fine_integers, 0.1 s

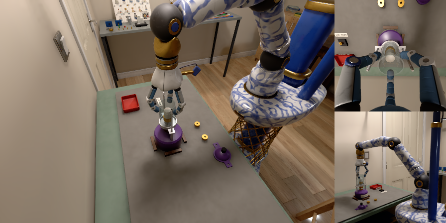R 609 -1 206, 1 0 -100, 69 73 0, 51, tips 0 -32 146, 29 17 146, -30 18 146. Base. Camera 804 342 567, -35 -62 -70, -86 51 -2
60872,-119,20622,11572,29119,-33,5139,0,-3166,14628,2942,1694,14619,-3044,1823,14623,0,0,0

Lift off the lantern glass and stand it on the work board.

60886,-112,22895,11568,29114,-28,3675,0,-1702,14143,1142,682,13923,-1127,685,13916,-6,-7,0
